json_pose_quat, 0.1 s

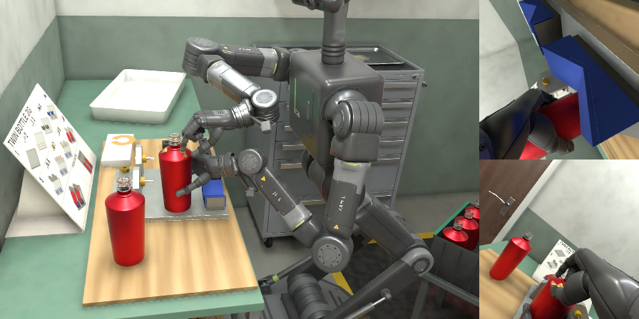R 422 116 220, 59 3 -81, 81 5 59, 8, tips 15 30 124, 15 62 126, 6 44 74, -10 40 66, -22 39 60. L 459 78 96, 90 29 -34, -29 96 4, 71, tips 15 -3 125, 21 -92 128, 4 -86 127, -13 -89 121, -29 -103 103. Base. Camera 554 1194 762, -21 -86 -46, -98 21 5
{"right": {"position": [0.422, 0.116, 0.220], "rotation": [0.213, 0.651, 0.693, 0.223], "gripper": 0.008, "thumb": [0.015, 0.030, 0.124], "index": [0.015, 0.062, 0.126], "middle": [0.006, 0.044, 0.074], "ring": [-0.010, 0.040, 0.066], "little": [-0.022, 0.039, 0.060]}, "left": {"position": [0.459, 0.078, 0.096], "rotation": [0.568, -0.108, 0.810, 0.101], "gripper": 0.071, "thumb": [0.015, -0.003, 0.125], "index": [0.021, -0.092, 0.128], "middle": [0.004, -0.086, 0.127], "ring": [-0.013, -0.089, 0.121], "little": [-0.029, -0.103, 0.103]}, "base": [0.000, 0.000, 0.000]}

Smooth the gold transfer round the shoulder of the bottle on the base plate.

{"right": {"position": [0.426, 0.116, 0.214], "index": [0.015, 0.063, 0.126], "middle": [0.006, 0.043, 0.073], "little": [-0.021, 0.039, 0.060]}, "left": {"position": [0.460, 0.078, 0.096], "rotation": [0.566, -0.107, 0.811, 0.102], "gripper": 0.056, "thumb": [0.014, -0.054, 0.116], "index": [0.021, -0.068, 0.129], "middle": [0.005, -0.065, 0.122], "ring": [-0.013, -0.090, 0.121], "little": [-0.029, -0.102, 0.104]}}
